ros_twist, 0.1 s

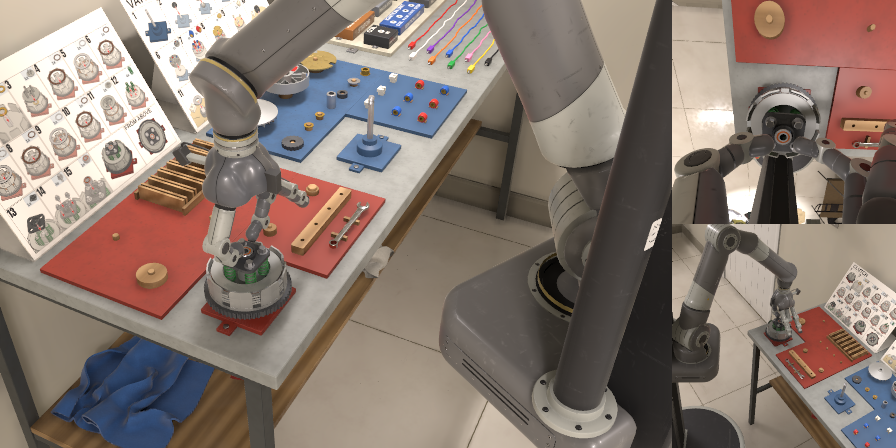R 452 285 117, 1 0 -100, 48 -88 1, 23, tips 0 -24 158, 30 125 157, 0 22 160, -30 125 157. Base. Camera -366 689 862, 65 -45 -61, -57 -82 1

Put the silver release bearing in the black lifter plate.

twist: {linear: {x: -0.014, y: -0.013, z: 0.150}, angular: {x: 0.00, y: 0.00, z: 0.00}}
gripper: {position: 0.025}
thumb: {thumb_x: 0.000, thumb_y: 0.000, thumb_z: 0.000}
index: {index_x: 0.000, index_y: 0.000, index_z: 0.000}
middle: {middle_x: 0.000, middle_y: 0.014, middle_z: 0.001}
ring: {ring_x: 0.000, ring_y: 0.000, ring_z: 0.000}
cmd_vel: {linear: {x: 0.000, y: 0.000}, angular: {z: 0.00}}
